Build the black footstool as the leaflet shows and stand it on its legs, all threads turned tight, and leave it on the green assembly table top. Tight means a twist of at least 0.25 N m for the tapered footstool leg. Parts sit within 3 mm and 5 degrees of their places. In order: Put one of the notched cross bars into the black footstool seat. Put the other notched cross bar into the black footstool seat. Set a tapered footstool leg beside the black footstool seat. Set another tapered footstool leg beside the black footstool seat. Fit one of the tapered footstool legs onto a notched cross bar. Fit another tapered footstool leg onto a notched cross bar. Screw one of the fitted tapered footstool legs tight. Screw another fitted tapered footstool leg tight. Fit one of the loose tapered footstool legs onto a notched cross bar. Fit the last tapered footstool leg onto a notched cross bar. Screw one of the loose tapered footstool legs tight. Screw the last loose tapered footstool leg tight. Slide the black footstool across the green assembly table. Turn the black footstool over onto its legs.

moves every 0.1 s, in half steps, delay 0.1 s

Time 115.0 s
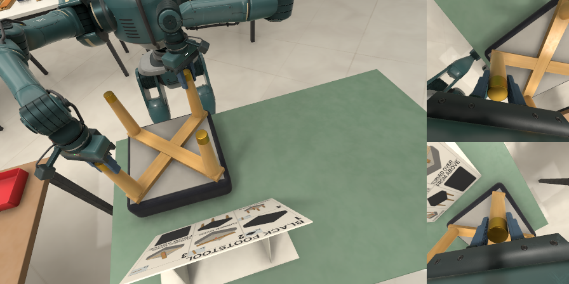C555 R413622315499600500407499537034e364557371 L462622392500600500428500430034e534577412

R503508500501608499500 L499508499500608500500
R503508500501608499500 L499508499500608500500
R501508499501608499500 L499508499500608500500
R501508499501608499500e497502500 L499508499500608500500
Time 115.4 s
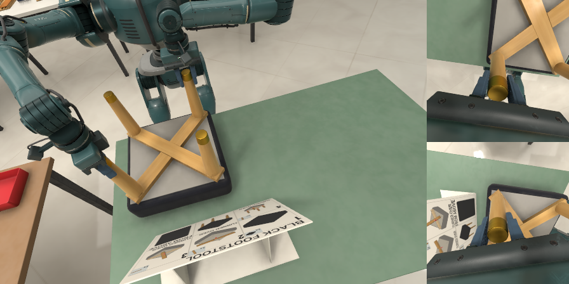C555 R413622315499600500453500588034e365556372 L462622392500600500400500493034e533579412

R503508500501608499500e499502499 L500508500500608500500
R503508500501608499500e503494503 L500508500501608499500
R503508500501600499500e506492503 L501508499501602499500
R501508499501564499500e504496501 L501508499500564500500
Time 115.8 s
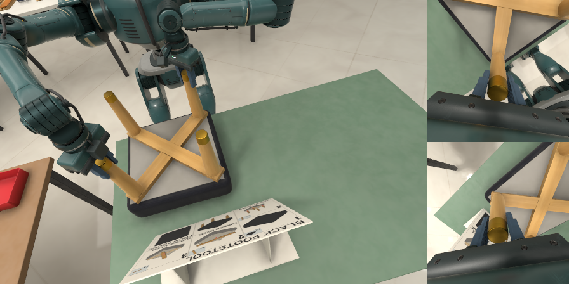C555 R413622315500600500531500595034e366555372 L461622392500600500426500567034e533580411

hold
L501506499499504499500
hold
R503510500501500499515 L501508499500502500515
